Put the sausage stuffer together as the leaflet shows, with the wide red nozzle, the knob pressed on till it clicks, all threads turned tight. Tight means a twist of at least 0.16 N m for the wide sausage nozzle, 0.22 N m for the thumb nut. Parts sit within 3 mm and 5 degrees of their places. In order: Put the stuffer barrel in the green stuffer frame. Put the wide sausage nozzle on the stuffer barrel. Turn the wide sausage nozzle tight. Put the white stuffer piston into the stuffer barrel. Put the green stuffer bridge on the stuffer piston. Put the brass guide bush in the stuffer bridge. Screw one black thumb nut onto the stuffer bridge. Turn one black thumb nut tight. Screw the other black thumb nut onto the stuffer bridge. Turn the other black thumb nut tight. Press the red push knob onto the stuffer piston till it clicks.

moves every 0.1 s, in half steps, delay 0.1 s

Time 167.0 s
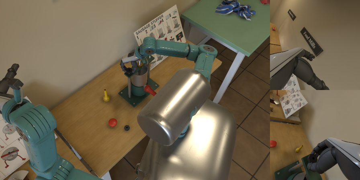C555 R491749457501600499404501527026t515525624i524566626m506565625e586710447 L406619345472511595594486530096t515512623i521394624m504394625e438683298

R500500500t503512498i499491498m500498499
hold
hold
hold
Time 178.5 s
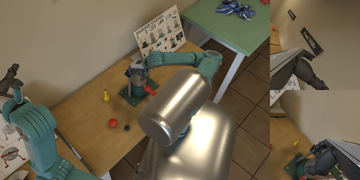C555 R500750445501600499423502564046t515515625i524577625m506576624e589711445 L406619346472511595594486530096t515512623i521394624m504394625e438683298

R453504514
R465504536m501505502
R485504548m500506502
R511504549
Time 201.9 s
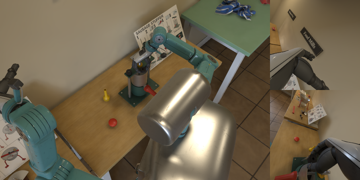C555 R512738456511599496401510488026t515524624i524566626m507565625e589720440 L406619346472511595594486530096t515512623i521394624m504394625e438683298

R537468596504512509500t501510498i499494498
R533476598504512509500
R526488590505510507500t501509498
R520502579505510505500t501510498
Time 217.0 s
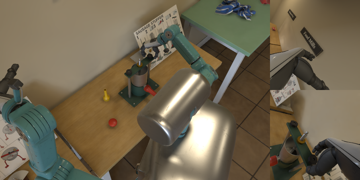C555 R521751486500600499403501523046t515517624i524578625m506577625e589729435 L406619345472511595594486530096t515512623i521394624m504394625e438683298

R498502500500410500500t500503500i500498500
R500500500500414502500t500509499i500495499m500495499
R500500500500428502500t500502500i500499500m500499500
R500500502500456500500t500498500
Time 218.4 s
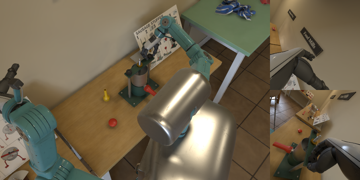C555 R522752487501600499410500457026t515526624i523567625m506568624e582718445 L406619346472511595594486530096t515512623i521394624m504394625e438683298

hold
Rt503535485i498484495m500484494
hold
R496498499500502500500i498485495
R498498500500516500500t503532487i498487496m499486495
R498498500500532500500t502530488i498488496m499487495
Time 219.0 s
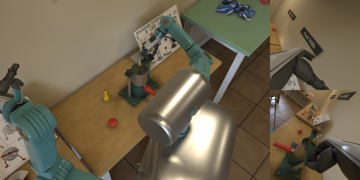C555 R522752487501600499409500459023t516528624i524566625m506567624e583718444 L406619346472511595594486530096t515512623i521394624m504394625e438683298

R498500500500540500500t503528489
R496500499500542500500t503527490i498489497m500488495
R496498499500542500500i498490497
R498498502502542502500t505526491m500488496
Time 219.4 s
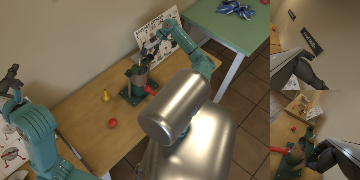C555 R522752486501600499401501485024t513528624i524565624m506568624e587723440 L406619346472511595594486530096t515512623i521394624m504394625e438683298

R498498502502542502500i499491497
R498498502500542500500
R497500504500542500500t507525491
R497498504500540500500i498492498
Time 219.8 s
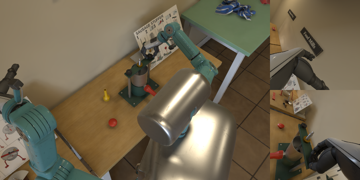C555 R522752486500600499401501513024t511528624i524565624m507568625e589727435 L406619345472511595594486530096t515512623i521394624m504394625e438683298

R499498504500532500500t509525492
R499498504502522500500
R499500504502518500500
R499500504500516500500t511525492
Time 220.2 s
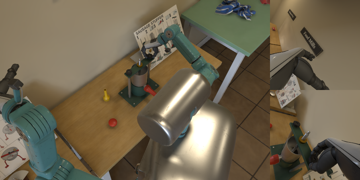C555 R521752486500600499405500532024t511528624i524565625m507568625e590730433 L406619345472511595594486530096t515512623i521394624m504394625e438683298

R499498504500516500500
R499498504500516500500
R501500504500518500500t512524492i498493498m498488496
R501500504500518500500
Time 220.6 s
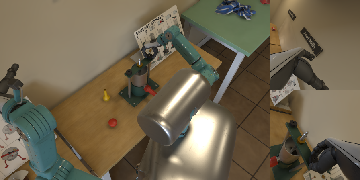C555 R521752486500600499409501540024t511528624i524565625m507568625e590730432 L406619346472511595594486530096t515512623i521394624m504394625e438683298

R500500500500498500500t513523492
hold
hold
hold
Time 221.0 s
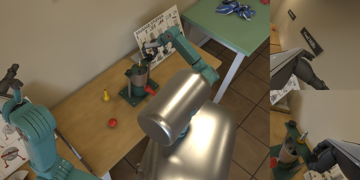C555 R521752486500600499408501540024t513528624i524565625m506568625e590730432 L406619346472511595594486530096t515512623i521394624m504394625e438683298

hold
Rt509519494i499494498m500490496
Rt503507499i499498500m500496499
Rt500499500i500501500m500501500
Rt500499500i500501500
Rt500499500i500502500m500502500
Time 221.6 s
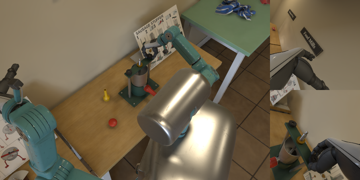C555 R521752486500600499409501540027t513526624i524566625m506570625e590730432 L406619345472511595594486530096t515512623i521394624m504394625e438683298

Rt500498500i500502500m500502500
Rt501494500i500505500m500505500
Rt502492500i500509500m500506500
Rt502494500i500507500m500503500
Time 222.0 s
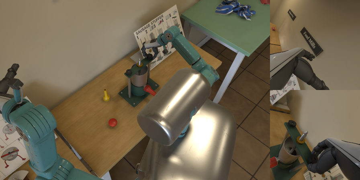C555 R521752486500600499409501541038t514520624i524572625m506575625e590730432 L406619346472511595594486530096t515512623i521394624m504394625e438683298

Rt501498500i500503500
hold
hold
R500480500t501495500i500505500m500505500
R500460500t501489500i500511500m500510500
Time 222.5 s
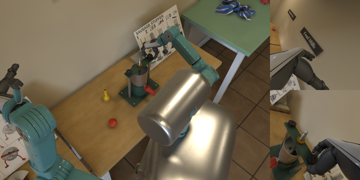C555 R521751486500600499409501541044t515517624i524576625m506577625e590730432 L406619346472511595594486530096t515512623i521394624m504394625e438683298

R500442502t500485500i500515500m500515500
R500436502t500483500i500517500m500517500
R498434500t500486500i500514500m500514500
R494440497496502501500t500491500
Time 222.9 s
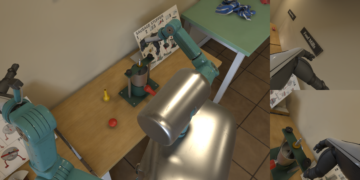C555 R521738486500600499409501541083t515498624i524596625m506596625e590725437 L406619346472511595594486530096t515512623i521394624m504394625e438683298

R482456488493504505500
R468476478491506506500
R450498462489508506500
R436514449487508504500
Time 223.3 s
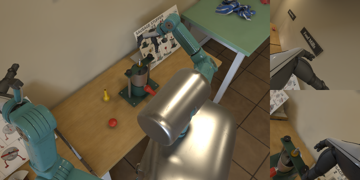C555 R515732481496600493411500545090t515494624i524600625m506599625e587722440 L406619346472511595594486530096t515512623i521394624m504394625e438683298

R428526438487510504500
R426530429487510504500
R429534424487512504500
R431534422487512506500
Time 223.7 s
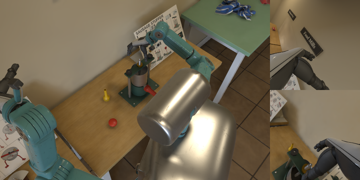C555 R500738467494599484414503551090t515494624i524600625m506599625e583724441 L406619346472511595594486530096t515512623i521394624m504394625e438683298

R438538419486514508500
R444542416484516509500
R451548414484518511500
R459552415483520515500
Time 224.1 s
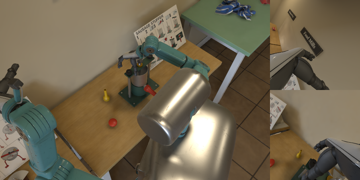C555 R487747449486596475420504560090t515494624i524600625m506599625e579731437 L406619346472511595594486530096t515512623i521394624m504394625e438683298

R471562415481522517500
R483570419480522521500
R492578425479522523500
R501584431479522525500
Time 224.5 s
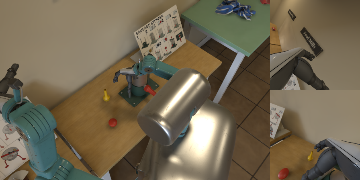C555 R482761432468588466431503572090t515494624i524600625m506599625e582745420 L406619346472511595594486530096t515512623i521394624m504394625e438683298

R507592438481522525500
R512598445481522527500
R515602454481520527500
R514604460483518527500
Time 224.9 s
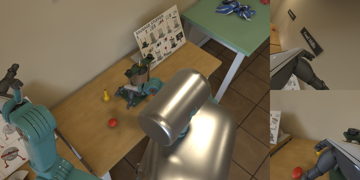C555 R483780420447575460442502581090t515494624i524600625m506599625e591751395 L406619345472511595594486530096t515512623i521394624m504394625e438683298

R506600467485516526500
R499588471488514522500
R492566480491510517500
R488544488494508511500
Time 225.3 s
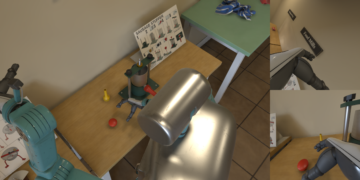C555 R482797414432562460450501586090t515494624i524600625m506599625e593752386 L406619346472511595594486530096t515512623i521394624m504394625e438683298

R491522494
hold
hold
hold
Ri499500500m500499500
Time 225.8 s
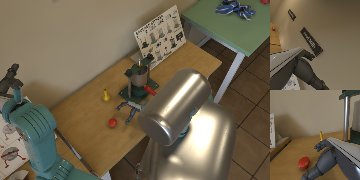C555 R481800413430560461451501587090t515494624i524600625m506599625e591753385 L406619346472511595594486530096t515512623i521394624m504394625e438683298

Rt500498500i497502500m499486498
Rt500496499i494504499m498459483
Rt500495499i493505499m499449461
Rt500496499m501464456
Ri497502499m501486469
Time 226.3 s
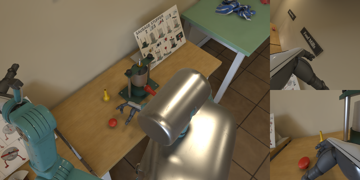C555 R481800414430560461451501587073t515490624i517605624m505550597e591753385 L406619346472511595594486530096t515512623i521394624m504394625e438683298

hold
Rm501499495
hold
hold
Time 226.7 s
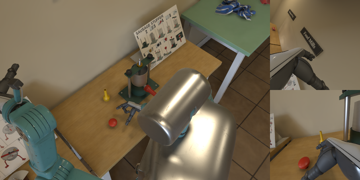C555 R481800414430560461451501587071t515488623i515606623m506544575e591753385 L406619346472511595594486530096t515512623i521394624m504394625e438683298

hold
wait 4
R486510497i500496501
R471522494t500506501i500487502
R461528489t500511501i500482502
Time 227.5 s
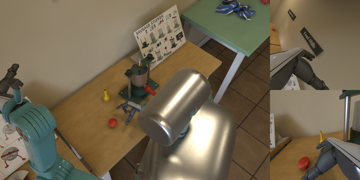C555 R479802413430560461451501587070t515489623i515603624m507543575e588754385 L406619346472511595594486530096t515512623i521394624m504394625e438683298

R460530486t500512501i500485501
R464526487t500512500i500488500
R470524486t500511500i500489500
R476522487t500511500i500489500
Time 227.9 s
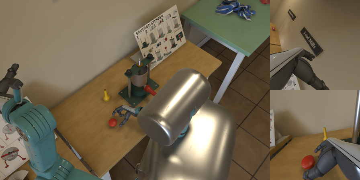C555 R471807411430559461451501587045t515504625i515583626m507543575e580757384 L406619346472511595594486530096t515512623i521394624m504394625e438683298

R480518488t500511500i500495500
R487510493t500510500i500500499
Rt500504500i500493499m500500499
Rt501511499i502482497m500500497
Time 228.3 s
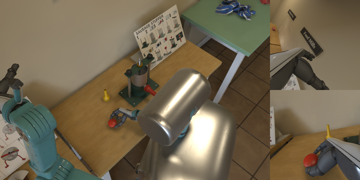C555 R468810409430560461451501587031t515515625i515578625m507543575e577758383 L406619346472511595594486530096t515512623i521394624m504394625e438683298

Rt501520496i503473493
Rt501524495i503475493m500500497
Rt501526494i503475493m500500497
Rt501524495i503477494m500500497
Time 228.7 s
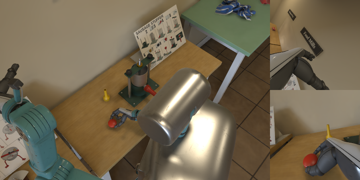C555 R468810409430560461451501587029t516514624i516572625m507543571e577758383 L406619346472511595594486530096t515512623i521394624m504394625e438683298

Rt500522496i502478495m500500497
Rt501520497i502479495m500500497
Rt501518498i502481496m500500497
Rt500515498i502484497m500500497
Rt500513498i501487497m500500497
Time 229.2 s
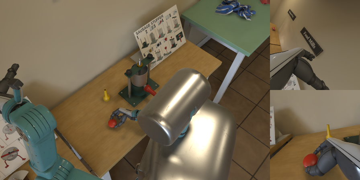C555 R468810409430560461451501587030t515513624i516572625m507544566e577758383 L406619346472511595594486530096t515512623i521394624m504394625e438683298

Rt500511499i501489498
R500490498t500510499i501490498m500501498
R500472500
R500450502t500512499m500501499
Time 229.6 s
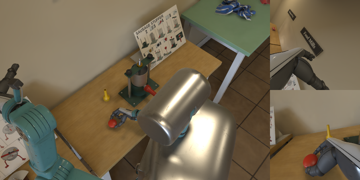C555 R468808409430560461451501587031t515513624i515573625m507544563e578758381 L406619346472511595594486530096t515512623i521394624m504394625e438683298

R500436502t500513499i501489498
R500422508i501488498e514496492
R504408521e522494526
R508400532498498498500e526490558
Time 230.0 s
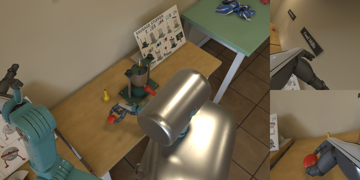C555 R468792411430560461452501587031t514513625i515573625m507545563e581757380 L406619345472511595594486530096t515512623i521394624m504394625e438683298

R509398540498498498500t501511499i502489498e518490564
R510398547500498498500e509490563
R509400550500498498500t501510499i501490498
R512404555500498498500
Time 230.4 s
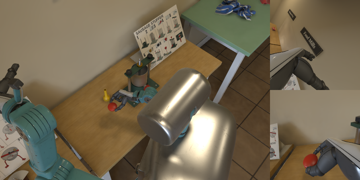C555 R471771420432561460451502587031t514513625i515573626m507545563e583755393 L406619346472511595594486530096t515512623i521394624m504394625e438683298

R515408560500498498500t501511499i501489498
R520410565
R526414568500500498500
R534420569
